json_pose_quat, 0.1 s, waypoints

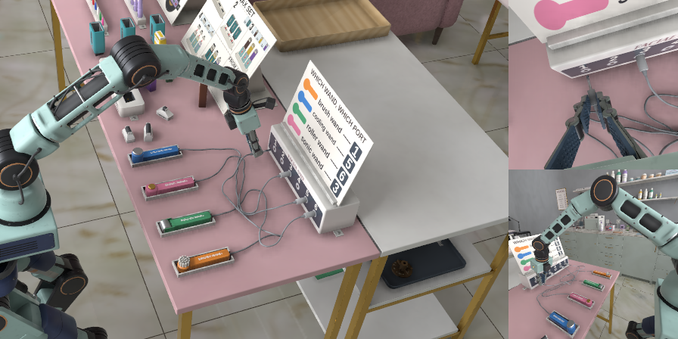R 710 103 62, 34 -1 -94, -1 -100 0, 14. Base. Camera -46 -1257 1465, 35 63 -69, 91 -39 11
{"arm": {"position": [0.710, 0.103, 0.062], "rotation": [0.002, 0.985, -0.003, 0.175], "gripper": 0.014}, "base": [0.000, 0.000, 0.000]}

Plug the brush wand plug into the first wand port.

{"arm": {"position": [0.723, 0.103, 0.062], "rotation": [0.000, 0.984, -0.003, 0.175], "gripper": 0.000}}
